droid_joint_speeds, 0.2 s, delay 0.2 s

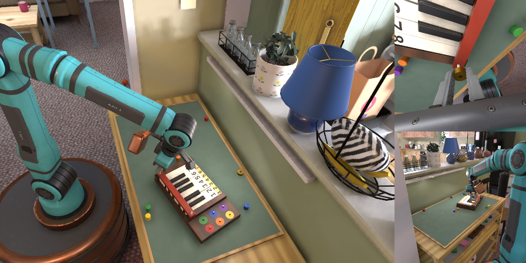R joints -6 -2 116 4 86 -169, 527 64 93, -34 3 -94, -9 -100 1, 22. Camera 805 -502 863, -19 70 -68, 95 31 5

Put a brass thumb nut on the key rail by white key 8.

[-0.01, 0.00, 0.02, 0.00, -0.03, 0.01, 0.86]
